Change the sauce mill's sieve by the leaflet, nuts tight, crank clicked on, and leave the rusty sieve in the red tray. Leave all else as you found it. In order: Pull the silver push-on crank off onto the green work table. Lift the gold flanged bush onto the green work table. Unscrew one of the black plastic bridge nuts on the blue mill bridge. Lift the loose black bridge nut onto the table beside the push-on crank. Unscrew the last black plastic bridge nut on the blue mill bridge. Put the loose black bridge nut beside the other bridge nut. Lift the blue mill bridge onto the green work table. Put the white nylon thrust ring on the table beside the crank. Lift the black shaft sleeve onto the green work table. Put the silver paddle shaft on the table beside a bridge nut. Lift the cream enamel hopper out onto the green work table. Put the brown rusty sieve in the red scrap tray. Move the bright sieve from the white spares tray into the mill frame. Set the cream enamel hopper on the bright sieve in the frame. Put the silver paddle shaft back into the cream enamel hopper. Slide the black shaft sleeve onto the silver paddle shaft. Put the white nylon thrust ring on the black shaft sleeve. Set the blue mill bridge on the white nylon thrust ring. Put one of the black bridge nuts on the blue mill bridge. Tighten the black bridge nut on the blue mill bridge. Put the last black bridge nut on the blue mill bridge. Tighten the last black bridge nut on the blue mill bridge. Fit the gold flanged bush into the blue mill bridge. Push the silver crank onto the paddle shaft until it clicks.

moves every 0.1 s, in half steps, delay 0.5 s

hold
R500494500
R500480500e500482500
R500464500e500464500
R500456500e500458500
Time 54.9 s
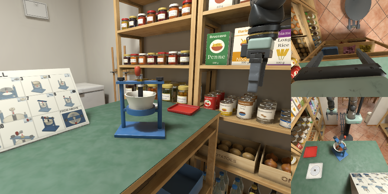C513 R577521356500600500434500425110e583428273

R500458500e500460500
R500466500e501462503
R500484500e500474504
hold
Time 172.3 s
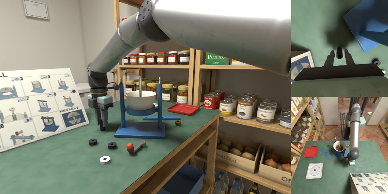C513 R451567405501600500579500438038e507478342

R501444498500502500500
R503422499500508500500
R507406499500516500500
R514400499500520500492
R526400499500524500500
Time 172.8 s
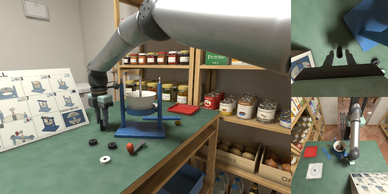C513 R451564405501600500579500439038e508476341

R536404497500526500500
R546406496500526500500
R553410496498528499500
R562416496498528499500
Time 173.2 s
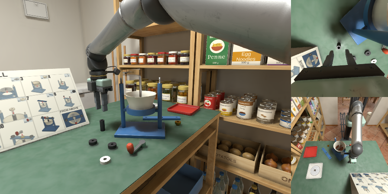C513 R452544404500600500572500431030e510465338

R569426496500528500500
R580436493500528500500
R587450492498524499500
R588474495498522499500
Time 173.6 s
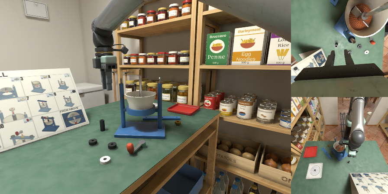C513 R462523404500600500556500417030e517452333

R583498496500518500500
R558514496500512500500
R530520496500506500500
R510514499
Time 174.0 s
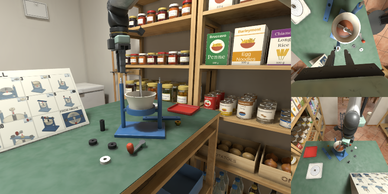C513 R480509403500600500538500407030e528439327

hold
hold
hold
hold
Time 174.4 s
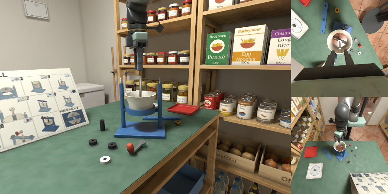C513 R493511402500600500528500404030e535434323

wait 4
R500512500
R500524500
R502540501498502499500
R500548500
R500540500500500500500
